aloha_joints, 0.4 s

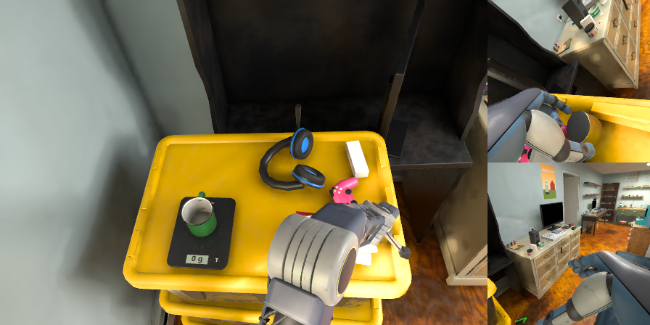R joints -17 -19 -24 135 65 48 -40, 508 -23 1403, -10 76 -65, 99 16 3, 81, tips 13 -10 103, 18 89 104, 3 90 105, -11 90 102. L joints 72 49 14 96 71 -3 -84, 516 661 1063, 0 0 -100, -59 -81 0, 35, tips 12 -7 104, 13 -72 105, 5 -36 62, -8 -34 55. Torso joints 736. Camera 274 219 1963, -12 60 -79, 99 4 -12
[1.249, 0.854, 0.244, 1.682, 1.234, -0.058, -1.458, 0.43, 0.012, -0.007, 0.104, 0.013, -0.072, 0.105, 0.005, -0.036, 0.062, -0.008, -0.034, 0.055, -0.301, -0.336, -0.425, 2.364, 1.127, 0.840, -0.701, 1.00, 0.013, -0.010, 0.103, 0.018, 0.089, 0.104, 0.003, 0.090, 0.105, -0.011, 0.090, 0.102, 0.736]

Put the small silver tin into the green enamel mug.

[1.259, 0.863, 0.260, 1.680, 1.224, -0.070, -1.457, 0.31, 0.012, -0.016, 0.104, 0.013, -0.063, 0.105, 0.005, -0.036, 0.062, -0.008, -0.034, 0.055, -0.301, -0.336, -0.425, 2.364, 1.127, 0.840, -0.701, 1.00, 0.013, -0.010, 0.103, 0.018, 0.089, 0.104, 0.003, 0.090, 0.105, -0.011, 0.090, 0.102, 0.736]
